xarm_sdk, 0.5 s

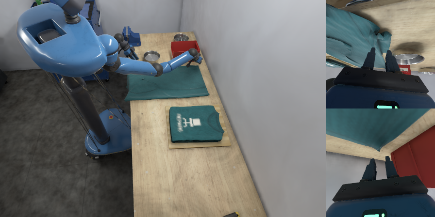R 832 -325 937, 63 10 -77, -15 99 0, 28. L 423 26 958, 32 -46 -83, 83 56 0, 31. Base. Camera -282 -1025 1991, 41 41 -81, 73 -68 3
right.set_servo_cartesian([831.6, -325.3, 936.6, 179.8, 39.8, -171.2])
right.set_gripper_position(257)
left.set_servo_cartesian([423.5, 26.3, 958.1, 179.7, 33.8, 124.0])
left.set_gripper_position(282)
base.move(0.0, 0.0, 0.0)

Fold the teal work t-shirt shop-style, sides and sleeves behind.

right.set_servo_cartesian([832.3, -321.1, 922.6, 179.9, 43.7, -182.0])
left.set_servo_cartesian([436.7, 33.0, 931.7, 180.3, 30.4, 121.8])
base.move(0.1, 0.1, 0.0)
